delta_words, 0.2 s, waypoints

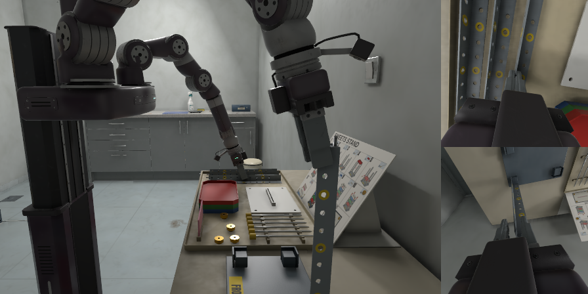R 144 102 431, 27 96 0, 0 0 100, 28. L 106 414 1329, 35 94 0, -1 1 -100, 2. Base. Camera 444, 0 20 98, 100 1 0

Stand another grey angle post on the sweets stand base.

R left 4 up 21 tipaway 0 L right 1 up 20 tipaway 0 close 2 B500500500
